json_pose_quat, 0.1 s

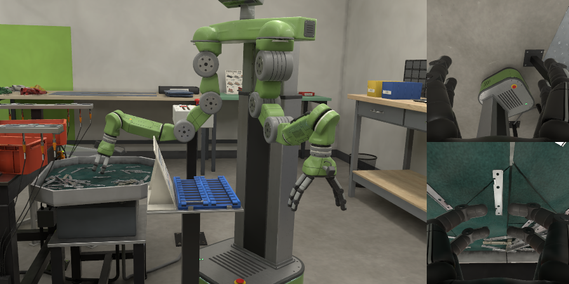R 464 -485 25, 29 -17 -94, 50 87 -1, 25, tips 18 -20 130, 18 20 131, -18 20 130, -18 -20 130. L 245 540 114, 0 0 -100, 83 -56 0, 126, tips 18 74 147, 18 -74 147, -18 -74 147, -18 74 147. Base. Camera 1234 1228 514, -63 -75 -18, -77 64 2
{"right": {"position": [0.464, -0.485, 0.025], "rotation": [0.167, 0.254, 0.952, -0.047], "gripper": 0.025, "thumb": [0.018, -0.020, 0.130], "index": [0.018, 0.020, 0.131], "middle": [-0.018, 0.020, 0.130], "ring": [-0.018, -0.020, 0.130]}, "left": {"position": [0.245, 0.540, 0.114], "rotation": [0.000, -0.883, -0.470, -0.001], "gripper": 0.126, "thumb": [0.018, 0.074, 0.147], "index": [0.018, -0.074, 0.147], "middle": [-0.018, -0.074, 0.147], "ring": [-0.018, 0.074, 0.147]}, "base": [0.000, 0.000, 0.000]}

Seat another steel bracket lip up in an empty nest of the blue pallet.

{"right": {"position": [0.465, -0.485, 0.021], "gripper": 0.018, "thumb": [0.018, -0.014, 0.130], "index": [0.018, 0.014, 0.130], "middle": [-0.018, 0.015, 0.130], "ring": [-0.018, -0.015, 0.130]}, "left": {"rotation": [0.000, -0.883, -0.470, 0.000]}}
